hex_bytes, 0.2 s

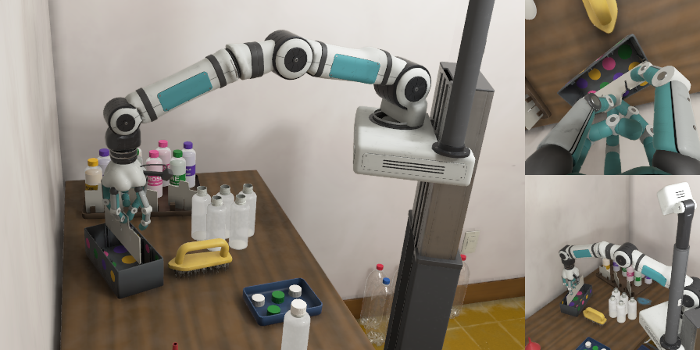R -278 688 1240, 0 100 4, -83 2 -56, 1, tips 0 -4 145, 51 -16 147, 6 9 145, -6 9 145, 20 7 93. Base. Camera 854, 3 41 91, 100 -6 0

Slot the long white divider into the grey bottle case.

8018078B4800800800FFF800800800800800800800800800800800800800800800800800800
